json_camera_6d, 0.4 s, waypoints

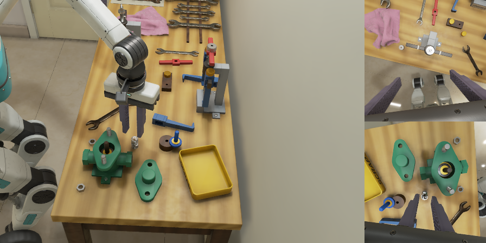R -133 22 1043, -7 68 73, -95 -28 16, 31. L -260 -372 1179, -7 68 73, 37 70 -62, 128. Base. Camera 863, 7 -68 -73
{"right": {"position": [-0.133, 0.022, 1.043], "rotation": [-0.314, 0.678, -0.665, -0.947, -0.277, 0.165], "gripper": 0.031}, "left": {"position": [-0.260, -0.372, 1.179], "rotation": [0.928, -0.223, 0.298, 0.366, 0.698, -0.616], "gripper": 0.128}, "base": [0.000, 0.000, 0.000]}

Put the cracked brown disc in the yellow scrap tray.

{"right": {"position": [-0.169, 0.013, 0.972], "rotation": [-0.313, 0.678, -0.666, -0.947, -0.277, 0.164], "gripper": 0.026}, "left": {"position": [-0.260, -0.373, 1.179], "rotation": [0.928, -0.224, 0.298, 0.366, 0.698, -0.616], "gripper": 0.128}, "base": [0.000, 0.000, 0.000]}
